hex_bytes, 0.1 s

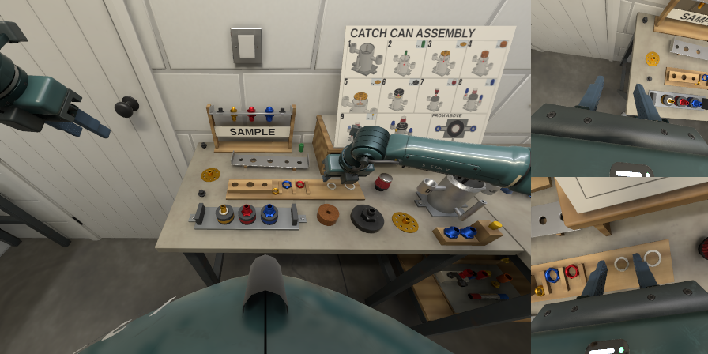R 209 425 412, -1 90 43, 100 0 2, 44. L -347 210 332, 4 87 49, 100 1 -10, 50. Base. Head 0 46. Camera 472, 0 72 70, 100 0 0

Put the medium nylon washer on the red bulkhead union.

7EE80C825800800800AAF8008008008008008008BB800800800800800
